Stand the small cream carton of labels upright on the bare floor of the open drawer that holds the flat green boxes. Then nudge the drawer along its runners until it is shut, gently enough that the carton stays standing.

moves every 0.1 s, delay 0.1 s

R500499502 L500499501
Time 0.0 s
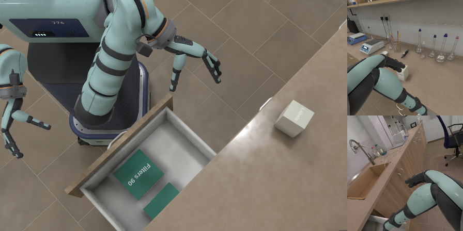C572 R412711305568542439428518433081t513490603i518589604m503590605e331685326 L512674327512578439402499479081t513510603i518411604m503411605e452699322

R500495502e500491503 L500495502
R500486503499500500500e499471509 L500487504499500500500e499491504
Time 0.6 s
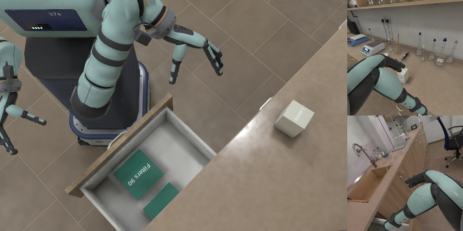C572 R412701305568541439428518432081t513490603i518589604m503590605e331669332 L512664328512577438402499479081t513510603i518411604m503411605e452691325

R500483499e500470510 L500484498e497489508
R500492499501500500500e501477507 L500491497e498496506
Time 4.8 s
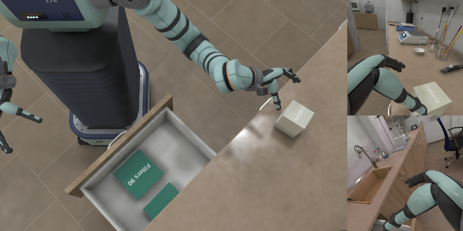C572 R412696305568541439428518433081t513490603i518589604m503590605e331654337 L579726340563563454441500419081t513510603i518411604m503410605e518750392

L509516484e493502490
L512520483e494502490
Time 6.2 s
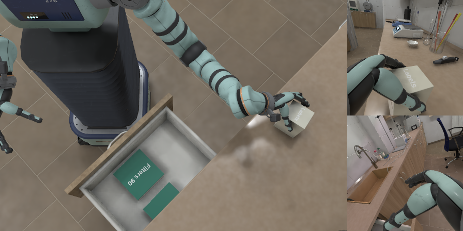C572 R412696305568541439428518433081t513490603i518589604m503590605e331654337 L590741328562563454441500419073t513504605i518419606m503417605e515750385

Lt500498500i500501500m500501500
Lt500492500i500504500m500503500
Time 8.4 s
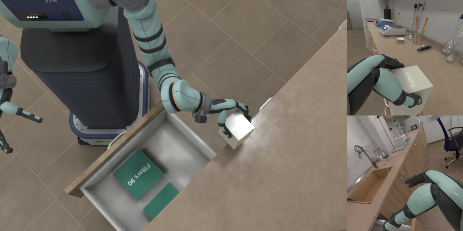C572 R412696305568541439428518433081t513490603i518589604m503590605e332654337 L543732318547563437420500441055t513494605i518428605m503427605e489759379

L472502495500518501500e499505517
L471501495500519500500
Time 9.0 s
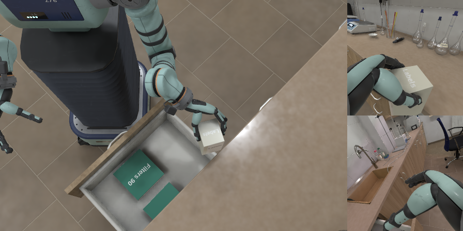C572 R412696305568541439428518433081t513490603i518589604m503590605e332654337 L524735313518563424403501477055t513494605i518428605m503427605e490762390

L475511495500519501500t503482499i499511500
L476514495500519500500
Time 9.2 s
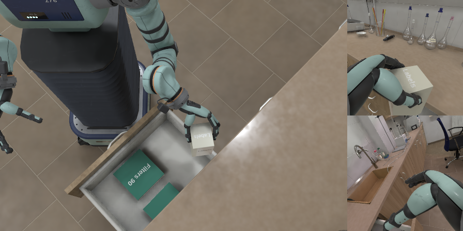C572 R412696305568541439428518433081t513490603i518589604m503590605e332654337 L518737311507563423400500491055t513494605i518428605m503427605e492762395

L478516495500519500500e521495528
L481519496500518500500e524492528
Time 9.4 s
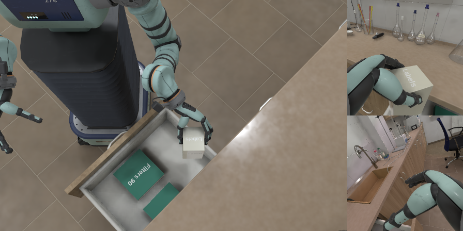C572 R412696305568541439428518433081t513490603i518589604m503590605e332654337 L512740310496563423400501505054t514494605i517427605m503427605e495762400

L484522497500518501500e525490528
L486523497500519501500e527487527
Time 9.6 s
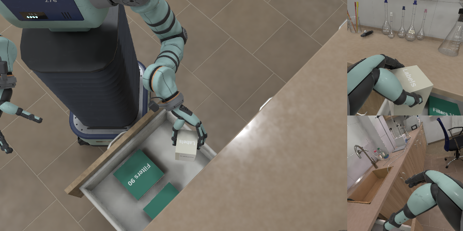C572 R412696305568541439428518433081t513490603i518589604m503590605e332654337 L508745309486563424402501518054t514494605i517427605m503427605e500761406

L489525498500519500500t500483498e528484526
L492527499500518500500e527483523
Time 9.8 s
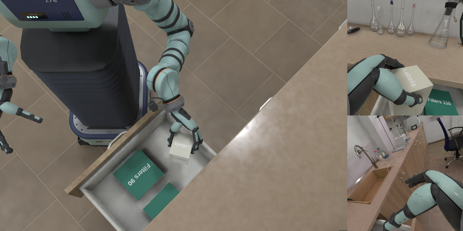C572 R412696305568541439428518433081t513490603i518589604m503590605e332654337 L505751308475563427405500532054t514494605i517427605m503427605e506758412

L494531499500515501500e521485519
L496536500500512501500e513489514
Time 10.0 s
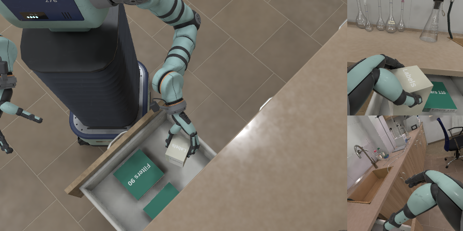C572 R412696305568541439428518433081t513490603i518589604m503590605e331654337 L503757308466563430410500544054t513494605i517427605m503427605e511755417

L497540501500507500500e501496511
L499541501e492503507
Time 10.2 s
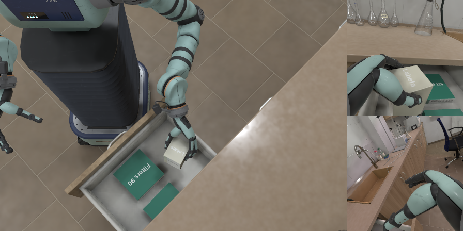C572 R412696305568541439428518433081t513490603i518589604m503590605e331654337 L502766308461563433414500550054t513494604i517427605m503427605e514752420

L499534501e491505504
L499523502
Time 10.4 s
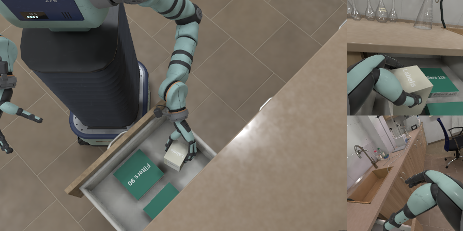C572 R412696305568541439428518433081t513490603i518589604m503590605e332654337 L502775308460563433414500551054t513494604i517427605m503427605e512753422

L500511502
hold
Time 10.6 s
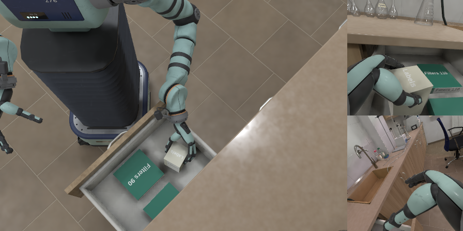C572 R412696305568541439428518433081t513490603i518589604m503590605e332654337 L502779308460563433414500551054t513494604i517427605m503427605e511754422

hold
hold
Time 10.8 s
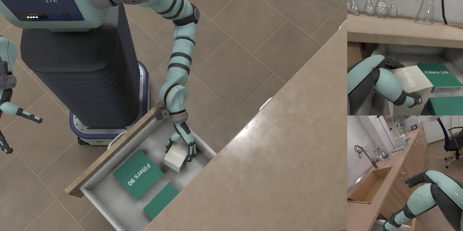C572 R412696305568541439428518433081t513490603i518589604m503590605e332654337 L502780308460563433414500551054t513494604i517427605m503427605e510754423

L499499500
L499501500
L499502501
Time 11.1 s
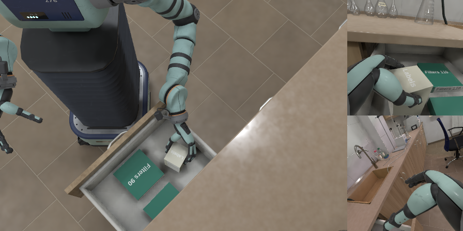C572 R412696305568541439428518433081t513490603i518589604m503590605e332654337 L502780308460563433414500551054t513494604i517427605m503427605e510754422

L499502501
L500502501
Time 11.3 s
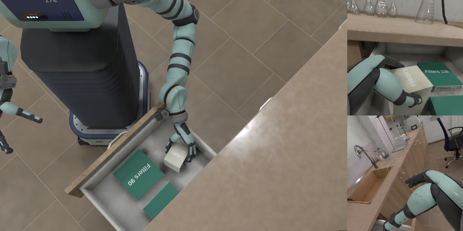C572 R412696305568541439428518433081t513490603i518589604m503590605e332654337 L502781308460563433414500551054t513494604i517427605m503427605e510754422

L500502501
L499498501
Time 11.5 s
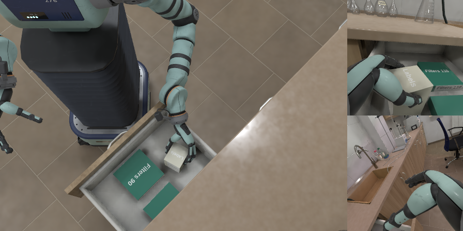C572 R412696305568541439428518433081t513490603i518589604m503590605e332654337 L502782308460563433414500551054t514494604i518427605m503427605e510754422

hold
hold
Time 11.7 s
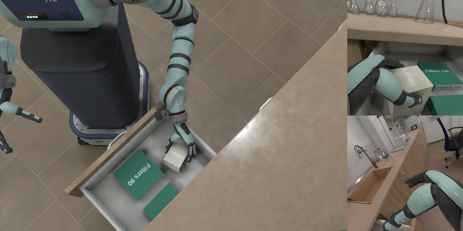C572 R412696305568541439428518433081t513490603i518589604m503590605e331654337 L502782308460563433414500551054t513494604i517427605m503427605e510754422

hold
hold
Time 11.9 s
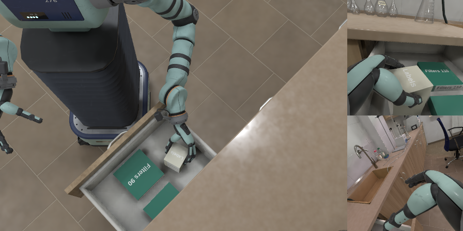C572 R412696305568541439428518433081t513490603i518589604m503590605e331654337 L502782308460563433414500551054t513494604i517427605m503427605e510755422

hold
Lt500484499
Lt500492500i500505500m500503500
Lt500501500i500499500m500499500
hold
Lt500501500i500498500m500498500
Lt500501500i500498500m500498500
Lt500503500i500497500m500496500
Lt500508500i500493500m500493500
